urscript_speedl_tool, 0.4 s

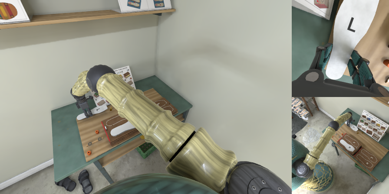R -483 776 652, -1 100 1, 56 1 -83, 57. Base. Camera 844, 0 67 74, 100 0 0

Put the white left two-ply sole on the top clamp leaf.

speedl(in_tool([0.106, 0.127, -0.099, 0.00, 0.00, 0.00]), a=5)
rq_move(135)
set_base([0.000, 0.000, 0.000])
